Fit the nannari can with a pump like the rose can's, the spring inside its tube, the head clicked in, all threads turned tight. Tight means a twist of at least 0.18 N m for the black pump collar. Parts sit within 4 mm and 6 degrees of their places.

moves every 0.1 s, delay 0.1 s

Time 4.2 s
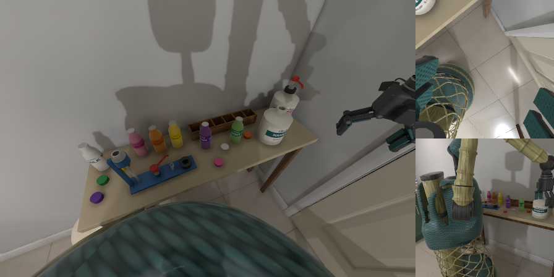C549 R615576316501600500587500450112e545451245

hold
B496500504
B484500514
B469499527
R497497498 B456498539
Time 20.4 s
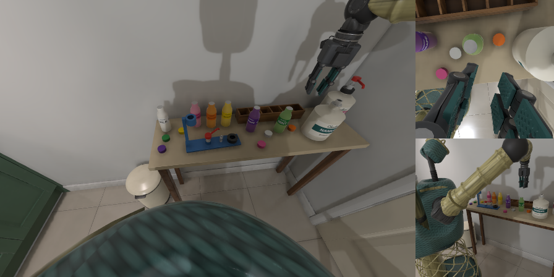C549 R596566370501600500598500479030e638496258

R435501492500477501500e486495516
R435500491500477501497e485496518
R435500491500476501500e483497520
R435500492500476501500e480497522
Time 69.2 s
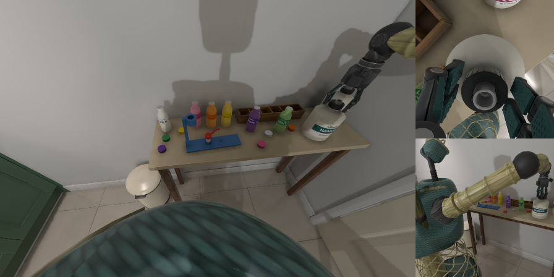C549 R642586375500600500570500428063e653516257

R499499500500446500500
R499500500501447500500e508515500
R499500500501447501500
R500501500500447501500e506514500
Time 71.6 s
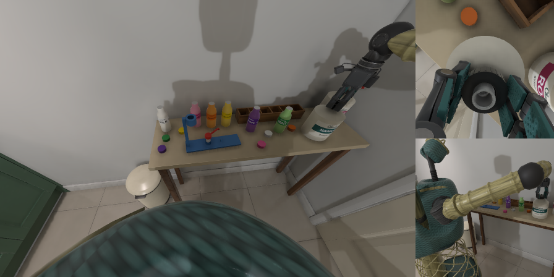C549 R642587376500600501589500546049e658524256

R500501500499551500500
R500501500499551500500e494489501
R500501500499551500500
R500501500498551500500e492488502
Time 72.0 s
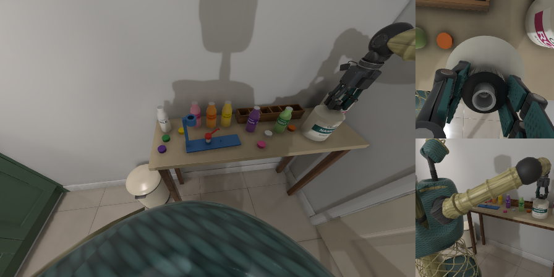C549 R642587376500600501596500472049e655519256

R500501500498551500500
R500501500499551500500e492488502
R500501500499551500500
R500501499499551500500e491486502
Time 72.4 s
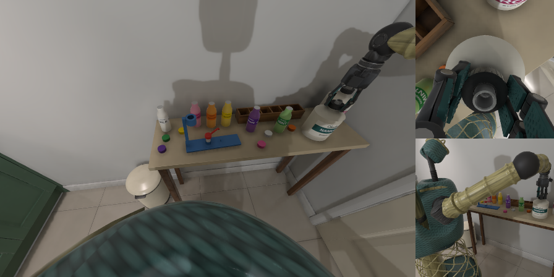C549 R642587376500600501558501418049e653515257

R500501500499549500500e491487503
R500501500498540500500
R500500500498530500500e493492503
R500500500498521500500
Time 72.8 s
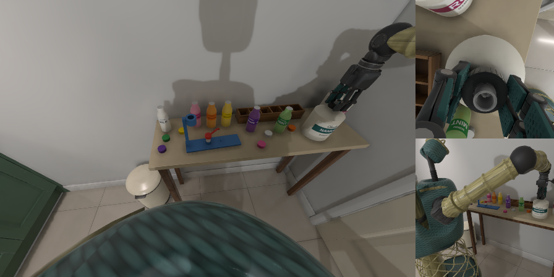C549 R642587376500600501487501401049e649508257

R500500500498514500500
R500500500498512500500
R500500500498512500500
R500500500498511500500
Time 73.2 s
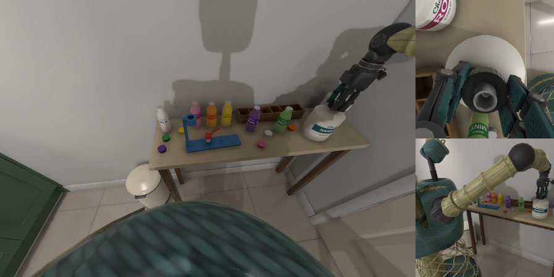C549 R642587376500600501467501406049e647507257

R500500500498511500500e498499503
R500500500500500500500
hold
hold
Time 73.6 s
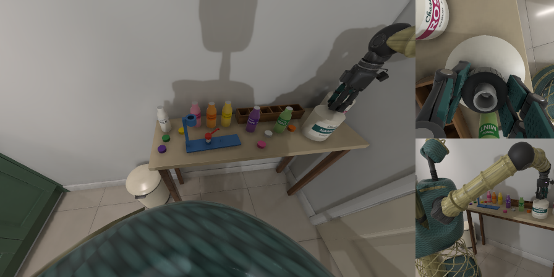C549 R642587375500600501458501409049e647506257

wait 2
R500500500500500500500
R500501500500502500500
R500502500500505500500
hold
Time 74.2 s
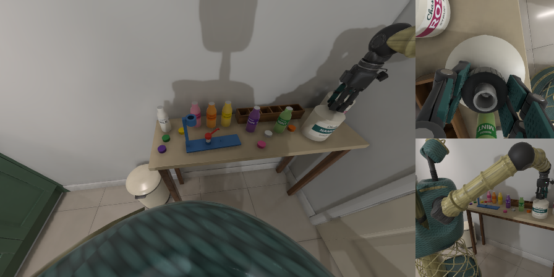C549 R642587376500600501457501409049e647506257

hold
R500504500500504500500
R500505500500505500500
hold
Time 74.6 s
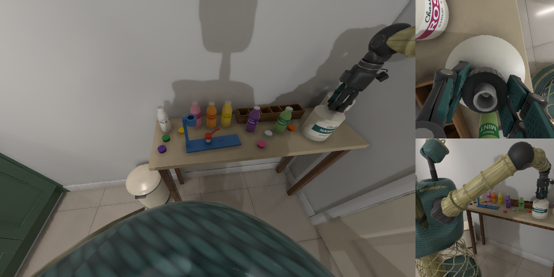C549 R642587376500600501454501411049e646506258

R500505500500503500500
hold
hold
R500500500500500500500
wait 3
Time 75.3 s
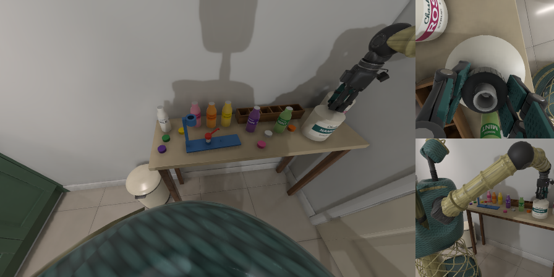C549 R642587375500600501453501412049e646505257

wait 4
R500500500500500500514
hold
hold
R499499500
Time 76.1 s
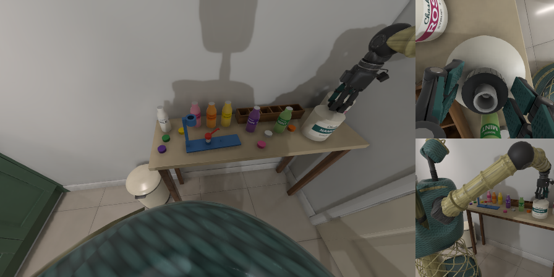C549 R642587375500600501453501412063e646505257

hold
hold
R499499500
R500494500500502500500
R500486500
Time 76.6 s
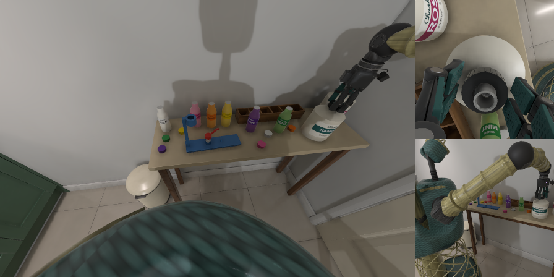C549 R642587375500600501453501412063e646505257

R499473500
R495462500499499500500e492488497
R481458498499496500500e490486497
R464464496499491500497e489484496
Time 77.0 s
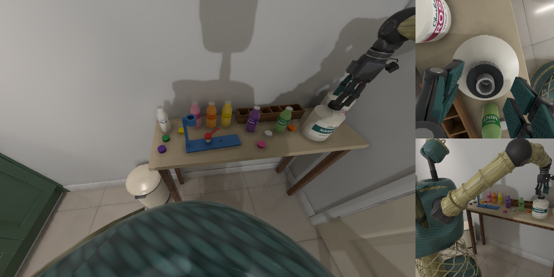C549 R640574375500600501453501412063e643500256

R448479493499486500500e489484497
R437493491500483500500e489487500
R434500491500483500500e489490502
R434500491500483500496e488491505
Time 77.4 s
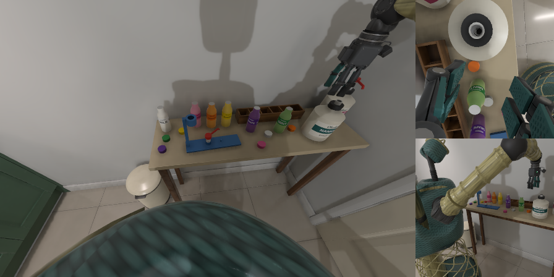C549 R617566372500600500472501404060e638493255

R433500491500482500500e487491508
R433500491500482501500e486492510
R433500491499482501500e485492512
R433500491499482501497e483493515
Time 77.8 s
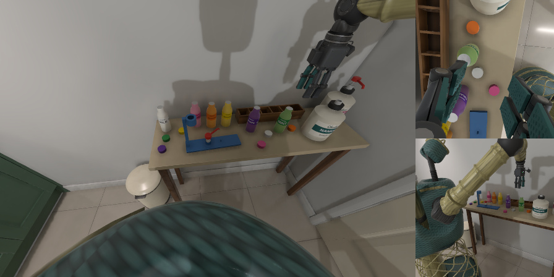C549 R588566369501600500498500400056e631489259

R433500491500483501500e482494516
R433500491500483501500e480494517
R433500490500482501500e478495520
R433500491500482501496e476495521
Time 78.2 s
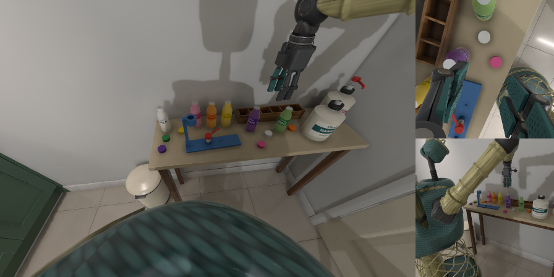C549 R563566366501600500521500402053e625487265

R433501491500482501500e474496522
R433500491500483501500e471497524
R433500491500483501500e470498524
R434501491500482501497e468499525
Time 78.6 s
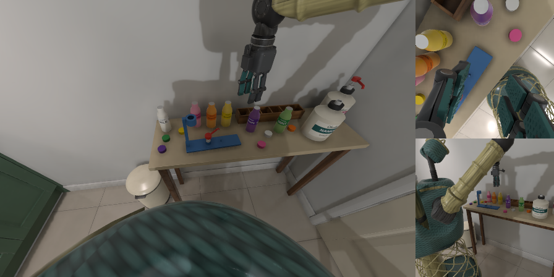C549 R531567361501600500549500413049e609484277

R435504491500483501500e467501526
R440508492500484501500e467503525
R457519494500488501500e476507522
R476529497500494501500e487510518
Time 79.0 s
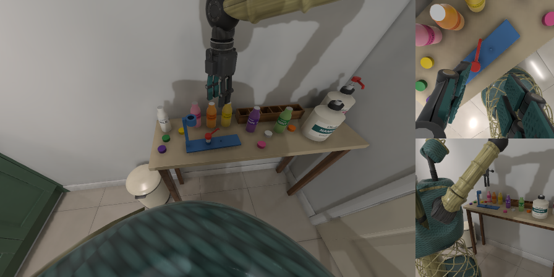C549 R504569358501600500569500428046e596485287

R492528499500498501500e495510513
R498520500
R500510500
hold
